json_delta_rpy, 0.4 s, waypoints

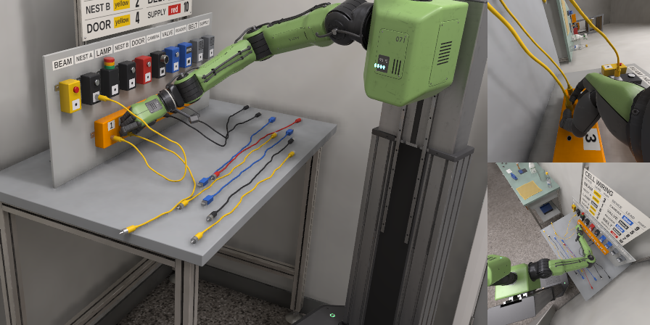R 493 -580 80, 39 -61 -69, 91 35 21, 5, tips 20 33 106, 19 60 108, 7 45 63, -10 43 55. Base. Camera 1352 712 676, -66 -63 -40, -71 70 6

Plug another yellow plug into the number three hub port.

{"arm": {"position": {"x": -4.0, "y": 4.1, "z": 3.1}, "rotation": {"roll": -0.2, "pitch": 1.3, "yaw": 0.0}, "grip": 0.07, "thumb": {"thumb_x": -0.1, "thumb_y": -1.2, "thumb_z": 0.5}, "index": {"index_x": -0.4, "index_y": 0.8, "index_z": -0.1}, "middle": {"middle_x": 0.0, "middle_y": 0.0, "middle_z": 0.1}, "ring": {"ring_x": 0.0, "ring_y": -0.5, "ring_z": 0.2}}}
